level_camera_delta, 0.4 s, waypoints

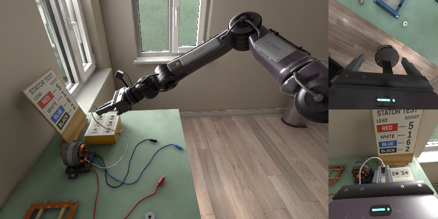R -249 381 569, -90 43 -5, -6 0 100, 10. L 177 253 -152, 0 100 0, -47 0 88, 110. Base. Camera 534, -1 56 83, 100 1 0

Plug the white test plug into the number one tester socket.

R464542508499500524490 L500500499 B500500500
